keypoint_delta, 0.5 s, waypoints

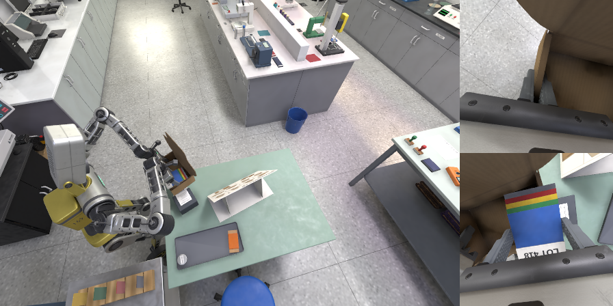R -330 995 499, 23 96 15, 57 -1 -82, 85. L -430 1084 675, 37 88 29, 65 -2 -76, 9. Base. Camera 1241, -1 83 55, 100 1 0

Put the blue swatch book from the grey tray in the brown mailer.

R482559557490498495499500517 L501499500492501507504501493 B500500500
